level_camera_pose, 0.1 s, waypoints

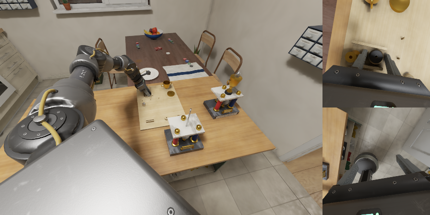R 578 373 53, 0 100 0, 76 0 -65, 110. L -97 613 709, 43 90 8, 20 0 -98, 51. Base. Head 41 48. Camera 638, 0 74 67, 100 0 0
R645593263500600500576500435110 L476653427543590508520500402051 B500500500 E500500

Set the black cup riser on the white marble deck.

L476653427543590508520500402044 E498500
